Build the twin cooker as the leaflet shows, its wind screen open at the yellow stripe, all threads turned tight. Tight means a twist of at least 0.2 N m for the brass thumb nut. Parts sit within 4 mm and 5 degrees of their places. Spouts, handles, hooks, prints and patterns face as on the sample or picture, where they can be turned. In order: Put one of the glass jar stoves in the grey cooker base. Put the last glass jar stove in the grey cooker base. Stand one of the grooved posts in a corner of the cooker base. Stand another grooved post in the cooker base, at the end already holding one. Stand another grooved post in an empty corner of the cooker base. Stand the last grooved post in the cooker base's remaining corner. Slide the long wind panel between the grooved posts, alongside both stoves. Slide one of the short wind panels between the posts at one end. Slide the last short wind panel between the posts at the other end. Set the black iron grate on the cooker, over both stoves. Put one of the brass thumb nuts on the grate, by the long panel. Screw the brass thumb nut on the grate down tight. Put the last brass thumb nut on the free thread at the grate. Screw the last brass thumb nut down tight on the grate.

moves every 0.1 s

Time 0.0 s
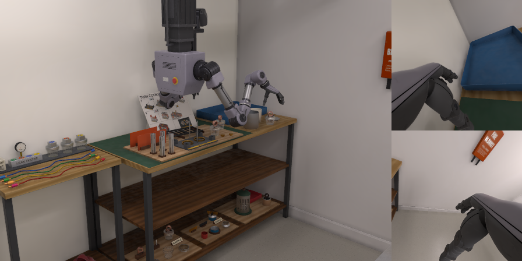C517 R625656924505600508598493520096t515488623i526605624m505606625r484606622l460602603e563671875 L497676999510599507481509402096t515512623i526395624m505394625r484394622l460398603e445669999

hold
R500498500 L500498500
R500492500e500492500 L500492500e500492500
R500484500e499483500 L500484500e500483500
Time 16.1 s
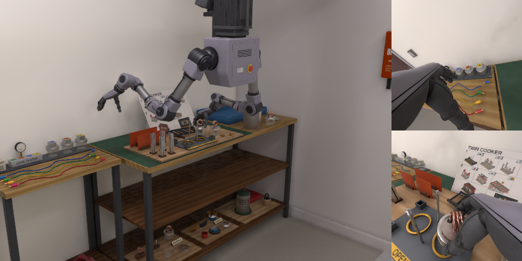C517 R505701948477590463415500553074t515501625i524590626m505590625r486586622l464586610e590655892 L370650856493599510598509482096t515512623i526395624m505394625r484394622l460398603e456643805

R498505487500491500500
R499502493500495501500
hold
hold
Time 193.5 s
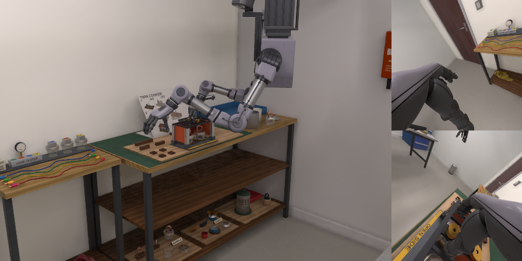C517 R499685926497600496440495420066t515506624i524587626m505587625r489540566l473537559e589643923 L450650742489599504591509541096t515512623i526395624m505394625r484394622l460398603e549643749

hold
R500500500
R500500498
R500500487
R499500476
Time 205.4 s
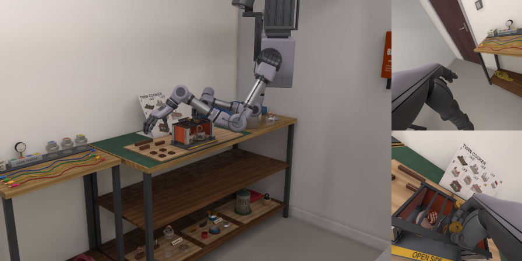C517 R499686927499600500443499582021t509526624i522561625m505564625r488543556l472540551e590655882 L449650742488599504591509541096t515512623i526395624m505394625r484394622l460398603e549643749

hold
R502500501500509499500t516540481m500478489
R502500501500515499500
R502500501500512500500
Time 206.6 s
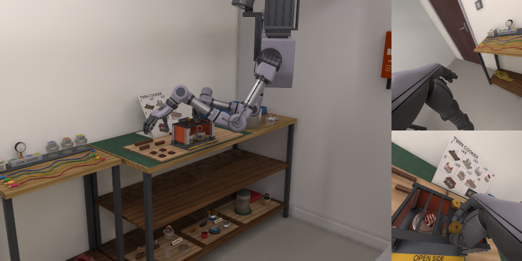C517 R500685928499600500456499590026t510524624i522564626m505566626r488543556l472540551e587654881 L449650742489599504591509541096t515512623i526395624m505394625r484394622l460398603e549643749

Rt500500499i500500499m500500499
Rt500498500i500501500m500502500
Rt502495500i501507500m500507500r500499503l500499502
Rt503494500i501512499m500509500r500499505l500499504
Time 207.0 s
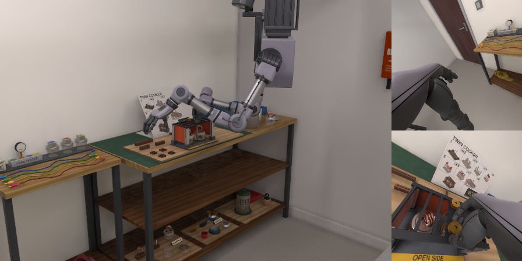C517 R500685928500600501456499590034t512520624i522569625m505571625r488542558l472539552e587654881 L450650742489599504591509541096t515512623i526395624m505394625r484394622l460398603e549643749

Rt503496501i501510500m500506500r500499505l500499505
Rt502499500i500504500m500502500r500499505l500499505
R500499500t502499500i500501500m500501500r500499505l500499504
R500495500t501496500i500504500m500505500r500499504l500499503
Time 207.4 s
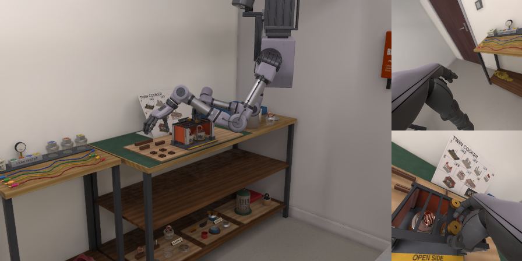C517 R500685928500600500456499590043t515518624i523576625m505576625r489541565l473538558e587654881 L450650742489599504591509541096t515512623i526395624m505394625r484394622l460398603e549643749

R500489500t501492500i501508500m500508500
R501482500t500493500i501507500m500508500
R502475501501500500500t500495500l500500501
R506469505503500501500
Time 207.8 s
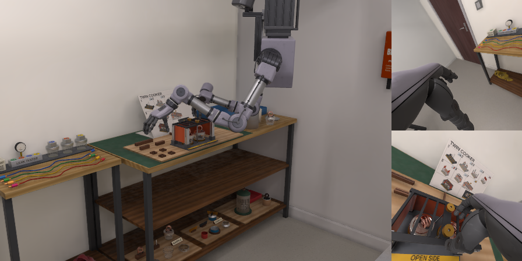C517 R501676928499600501456498590059t515510624i524584625m505584625r489540566l473538559e586654881 L450650742489599504591509541096t515512623i526395624m505394625r484394622l460398603e549643749

R510465510506500503500
R515464514509500504500
R517464515511500505500
R517466514511500505500
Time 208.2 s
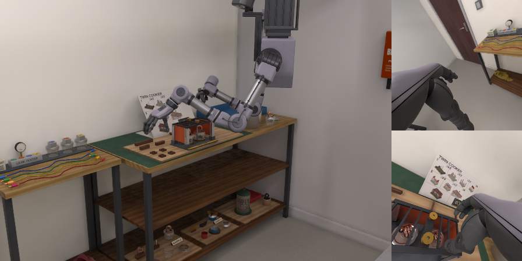C517 R507661934493599515457483589060t515509624i524584625m505584625r489540566l473538560e589655882 L450650742489599505591509541096t515512623i526395624m505394625r484394622l460398603e549643749

R515471513509500504500
R510480509506500503500
R506487506504500502500
R503494503502500501500
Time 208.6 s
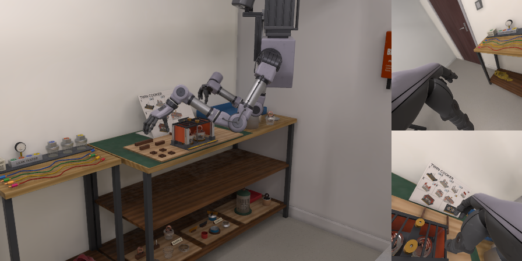C517 R511653938489597523457474587060t515509624i524584625m505584625r489540566l473538560e592655884 L450650742489599504591509541096t515512623i526395624m505394625r484394622l460398603e549643749

hold
hold
hold
hold
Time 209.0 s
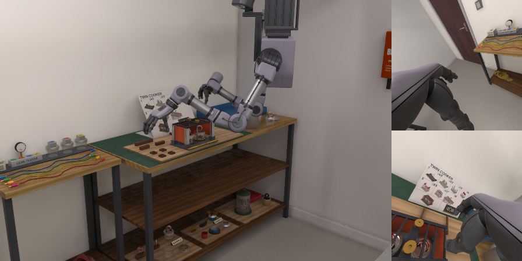C517 R511653938489597523458474587060t515509624i524584625m505584625r489540566l473538560e592655884 L450650742489599504591509541096t515512623i526395624m505394625r484394622l460398603e549643749

hold
hold
hold
hold
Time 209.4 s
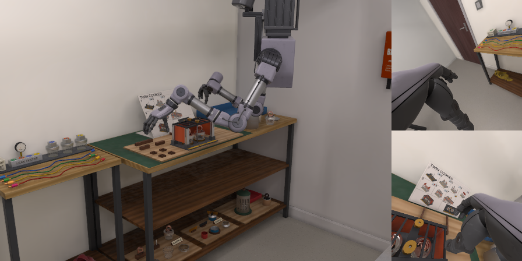C517 R511653938489597523458474587060t515509624i524584625m505584625r489540566l473538560e592655884 L450650742489599504591509541096t515512623i526395624m505394625r484394622l460398603e549643749

done
